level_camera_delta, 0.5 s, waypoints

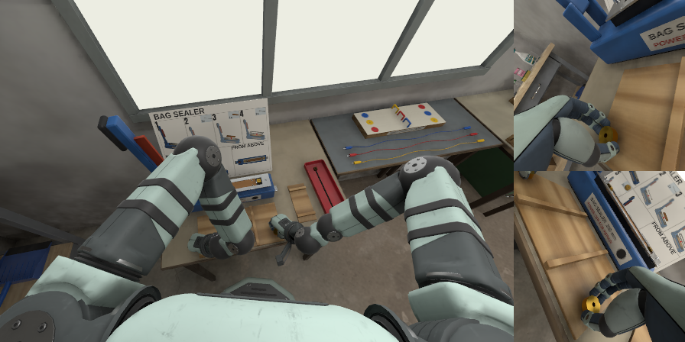R 71 736 220, -1 100 -1, -52 0 86, 18, tips 13 25 104, 20 56 105, 5 56 104, -8 34 53. L -180 736 172, 0 100 0, 96 0 -29, 20, tips 13 -22 105, 20 -54 105, 5 -54 105, -8 -34 55. Base. Head 4 57. Camera 759, 0 84 54, 100 0 0

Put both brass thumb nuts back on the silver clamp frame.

R500486500500500500485t501511497i499494498m499495499r500500498 L500486500500500500484t501489497i499505499m500505499r500500496 B500500500
